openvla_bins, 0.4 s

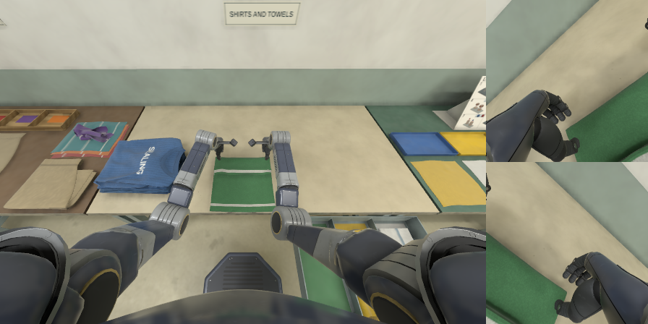R 118 -42 845, 0 63 78, -6 -77 63, 40, tips 15 20 124, 21 74 125, 4 74 125, -13 75 122, -27 77 109. L -120 -41 846, 0 63 78, -4 77 -63, 40, tips 15 -19 124, 21 -74 125, 4 -74 125, -12 -75 122, -28 -76 109. Base. Head 0 54. Camera 1521, 0 -58 -82

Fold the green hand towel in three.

128 140 146 126 128 128 107 128 128 128 128 128 128 128 128 128 128 128 128 128 128 128 128 139 147 128 127 129 105 128 128 128 128 128 128 128 128 128 128 128 128 128 128 128 128 128 128 128 128
